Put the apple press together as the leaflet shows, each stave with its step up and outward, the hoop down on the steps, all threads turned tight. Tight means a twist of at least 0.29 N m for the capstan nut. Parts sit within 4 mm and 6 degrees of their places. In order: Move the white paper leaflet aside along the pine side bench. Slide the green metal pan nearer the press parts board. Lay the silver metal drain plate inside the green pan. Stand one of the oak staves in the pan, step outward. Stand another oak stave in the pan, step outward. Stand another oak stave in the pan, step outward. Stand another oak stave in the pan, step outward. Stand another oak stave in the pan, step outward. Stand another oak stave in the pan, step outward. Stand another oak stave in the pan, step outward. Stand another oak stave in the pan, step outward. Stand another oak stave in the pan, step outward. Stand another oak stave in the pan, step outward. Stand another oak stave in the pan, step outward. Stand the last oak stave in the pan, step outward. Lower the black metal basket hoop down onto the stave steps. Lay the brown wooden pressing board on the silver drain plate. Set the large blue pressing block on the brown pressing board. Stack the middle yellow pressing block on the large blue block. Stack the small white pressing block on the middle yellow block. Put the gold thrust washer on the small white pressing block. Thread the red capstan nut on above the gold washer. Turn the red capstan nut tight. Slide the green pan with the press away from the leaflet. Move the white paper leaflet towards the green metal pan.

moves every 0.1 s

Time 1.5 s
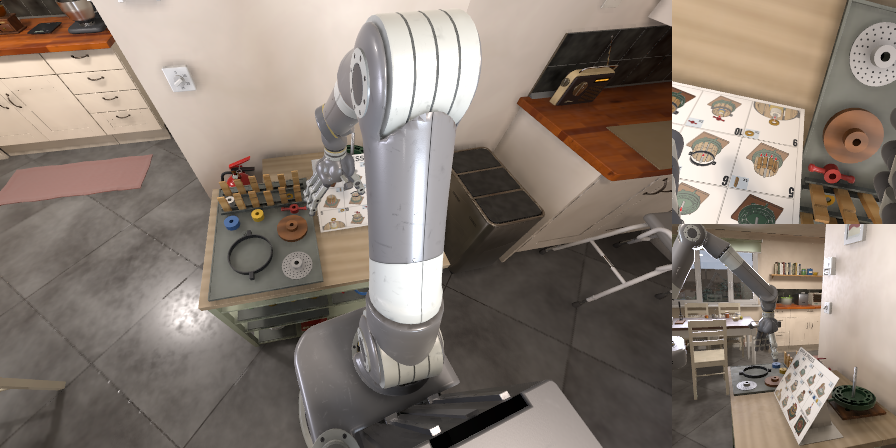C555 R501659391500600500406500466152t500408676i530590678m500590678r470590678e519530315

hold
R501495501
R501487502500501500500t500501500i500499500m500499500r500499500
R505485508500508500500t500503502i500498501m500498501r500498501
R510489518500517500500t500515506i500492503m500492503r500492503
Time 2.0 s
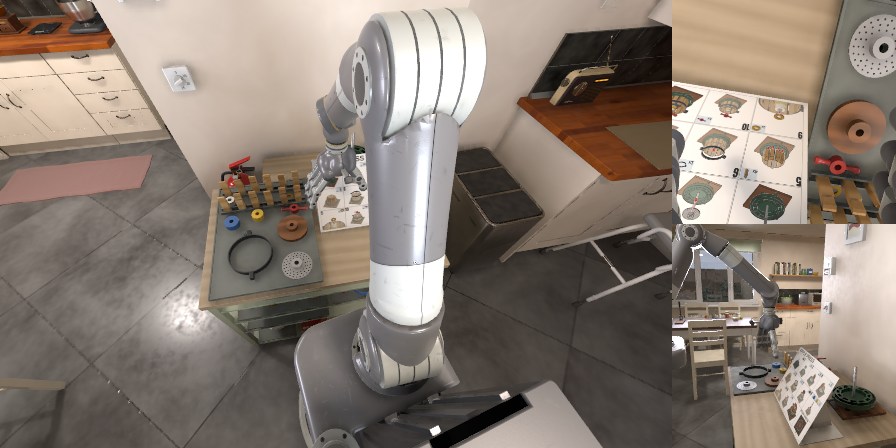C555 R503654394500600500403500474152t500409677i530589679m500589679r470589679e519529314

R513495526500522500500t500504500i500496500m500496500r500496500
R515497529500523500500t500502498i500497499m500497499r500497499
R515498528500524500500t500503496i500496498m500496498r500496498
R515498527500525500500t500504501i500498500m500498500r500498500
R515498528500524500500t500500498i500498499m500498499r500498499
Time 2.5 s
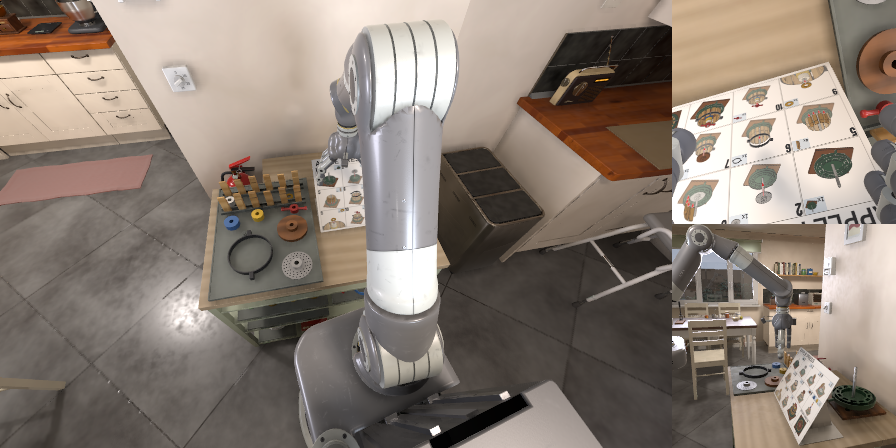C555 R511653409500600500402500520141t500418677i530582679m500582679r470582679e518534323

R515498528500524500500t500502499i500495500m500495500r500495500
R515497528501524500500t500508498i500490499m500490499r500490499
R514497528501524500500t500509500i500489500m500489500r500489500
R515498528500524500500t500509500i500490500m500490500r500490500
R515498528500524500500t500507500i500495500m500495500r500495500
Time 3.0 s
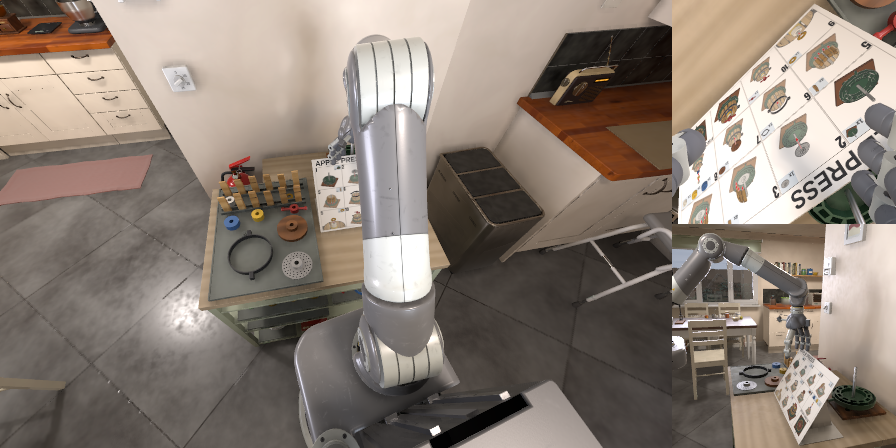C555 R519651425500600499422500562119t500426676i530569678m500569678r470569678e518542334

R515498528501524500500t500506500i500496500m500496500r500496500
R515497527501524500500t500506500i500495500m500495500r500495500
R515497528501523500500t500507500
R515498528500523500500t500508499i500495500m500495500r500495500
R514498528500524500500t500509500i500490500m500490500r500490500
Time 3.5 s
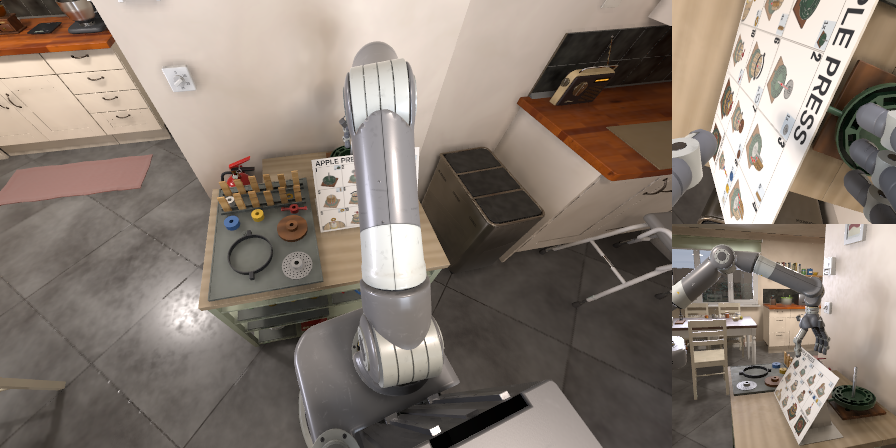C555 R527650440500600499458501591104t500436676i530563678m500563678r470563678e518552345

R514498527501523500500t500508500i500495500m500495500r500495500
R512499522501519500500t500507500i500495500m500495500r500495500
R508499515501513500500t500506500i500495500m500495500r500495500
R504499508500507500500t500499500
Rt500500499
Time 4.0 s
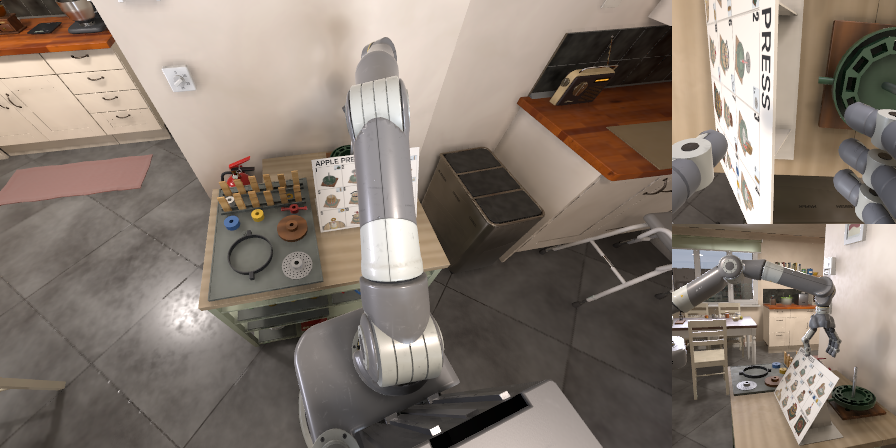C555 R532649449499600499484501599089t500442676i530554678m500554678r470554678e519562353

Rt500501500
Rt500500499
Rt500508500i500495500m500495500r500495500
R500501499499500499500t500501500i500500499m500500499r500500499
R499503499497500499500t500505500i500497500m500497500r500497500
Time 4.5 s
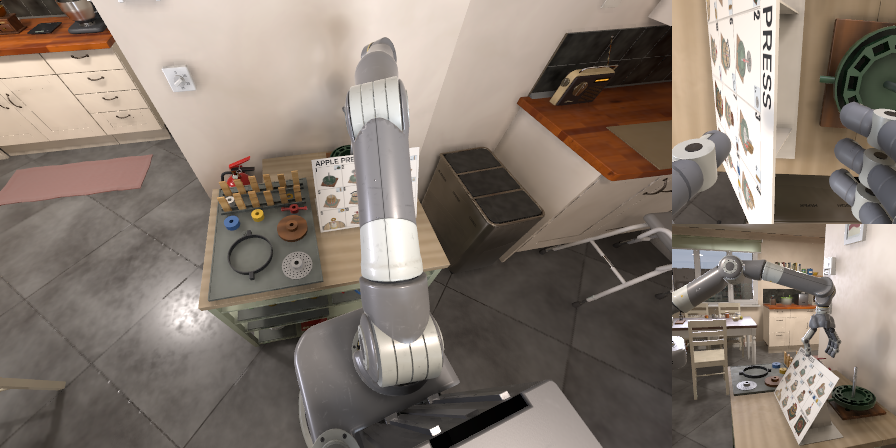C555 R532649449500600498483502599082t500446676i530551678m500551678r470551678e519563353

R499505498495500499500t500504500i500496500m500496500r500496500
R499507497494499499500t500505500i500495500m500495500r500495500
R499508496493499498500t500505500i500495500m500495500r500495500
R499508496492499498500t500506500i500495500m500495500r500495500
R498508497492500499500i500495500m500495500r500495500
